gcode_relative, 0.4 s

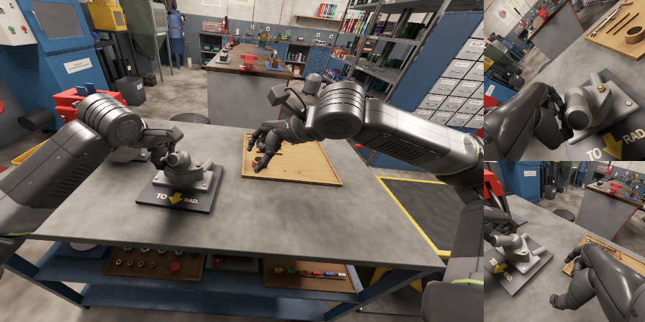R 490 -247 161, 11 40 -91, 97 -25 0, 47, tips 15 4 124, 15 89 124, 6 43 75, -10 40 66, -21 39 60. L 627 -43 90, 5 -3 -100, -86 51 -6, 7, tips 17 -31 106, 18 -64 108, 6 -43 74, -10 -40 66, -22 -39 60. Base. Head -26 28. Camera 187 -42 436, 68 -38 -63, -42 -90 9

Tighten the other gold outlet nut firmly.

T1 G91 G1 X-0.3 Y0.2 Z0.2 A0.0 B0.0 C0.0 S47.2
T2 G91 G1 X16.9 Y3.8 Z-0.2 A0.0 B0.0 C0.0 S6.5
T2 M100 (index) 0.0 -1.4 0.0
